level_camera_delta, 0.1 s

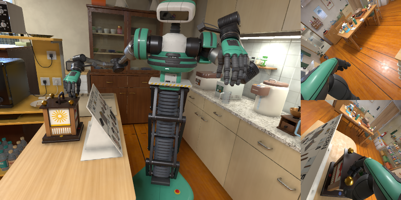R -419 305 942, 0 100 0, -9 0 -100, 35, tips 15 22 124, 23 72 125, 6 72 125, -10 40 66, -21 39 59. L 263 99 587, 0 100 0, 10 0 99, 96, tips 15 12 123, 21 -106 124, 4 -106 125, -13 -107 122, -28 -104 102. Base. Camera 1367, 2 32 95, 100 -6 0

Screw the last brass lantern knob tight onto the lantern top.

R500499500500498500483t500511500i500491500m500490500r500500500l500500500 L500500500 B500500500
